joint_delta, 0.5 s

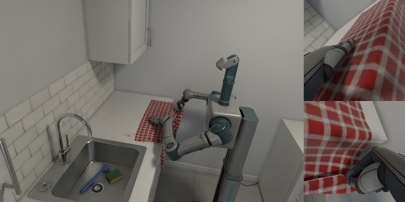R joints 118 135 55 124 -111 -89 72, 292 -544 874, -18 6 -98, 63 -76 -16, 0, tips 17 43 122, 26 49 119, 7 49 124, -8 28 65, -17 31 56. L joints 57 9 95 93 -142 -54 59, 465 -236 868, 16 -23 -96, -60 75 -28, 28, tips 56 -104 75, 27 -141 91, 5 -151 95, -17 -142 92, -40 -120 81. Torso joints 840. Camera 317 1232 1881, 12 -88 -47, -98 -17 5

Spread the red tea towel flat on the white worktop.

R501499499499501500500500t503530482i493488494m497484490r500500499l501500501 L531468499415538535467498t500500500i500500500m500505505r499501501
